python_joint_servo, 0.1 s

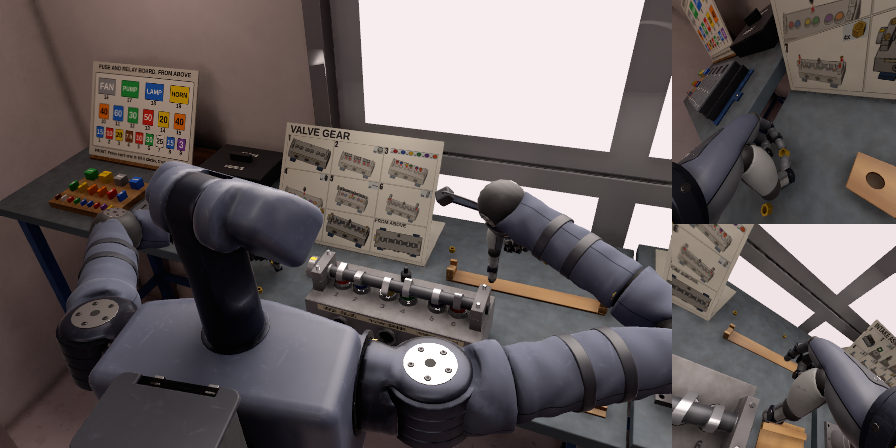R joints 89 72 -75 125 64 -89 69, 489 -314 195, 0 1 -100, 95 -31 0, 56, tips 15 -3 125, 15 93 126, 6 44 74, -10 40 66, -22 39 60. L joints 84 35 -101 93 49 -87 110, 605 214 14, 0 0 -100, -71 -71 0, 2, tips 18 -34 106, 19 -58 108, 6 -45 63, -10 -42 56, -22 -42 51. Torso joints 621. Base. Camera -350 -263 874, 78 25 -58, 25 -97 -8
right.servo_j([1.562, 1.254, -1.313, 2.187, 1.109, -1.546, 1.206])
right.gripper.move(0.056)
right.move_thumb(0.015, -0.003, 0.125)
right.move_index(0.015, 0.093, 0.126)
right.move_middle(0.006, 0.044, 0.074)
right.move_ring(-0.010, 0.040, 0.066)
right.move_little(-0.022, 0.039, 0.060)
left.servo_j([1.467, 0.613, -1.766, 1.623, 0.848, -1.511, 1.915])
left.gripper.move(0.002)
left.move_thumb(0.018, -0.034, 0.106)
left.move_index(0.019, -0.058, 0.108)
left.move_middle(0.006, -0.045, 0.063)
left.move_ring(-0.010, -0.042, 0.056)
left.move_little(-0.022, -0.042, 0.051)
torso.move(0.621)
base.move(0.000, 0.000, 0.000)

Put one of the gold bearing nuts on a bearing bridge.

right.servo_j([1.531, 1.224, -1.335, 2.057, 1.073, -1.467, 1.131])
right.gripper.move(0.044)
right.move_thumb(0.015, 0.006, 0.121)
right.move_index(0.015, 0.083, 0.115)
right.move_little(-0.021, 0.039, 0.060)
left.servo_j([1.547, 0.621, -1.742, 1.711, 0.904, -1.565, 1.871])
left.gripper.move(0.000)
left.move_thumb(0.019, -0.037, 0.104)
left.move_index(0.019, -0.054, 0.105)
left.move_ring(-0.010, -0.041, 0.057)
left.move_little(-0.021, -0.041, 0.052)
